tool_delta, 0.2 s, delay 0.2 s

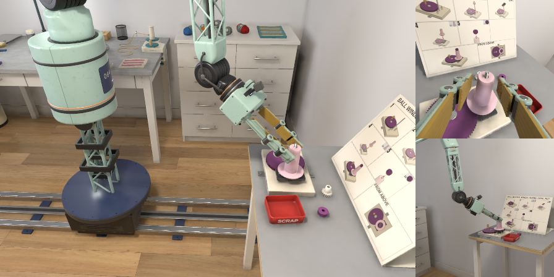R 249 542 715, 70 55 -45, -54 0 -84, 57. Camera 1457, 0 58 82, 100 0 0

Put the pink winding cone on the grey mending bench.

R493500517500500500500
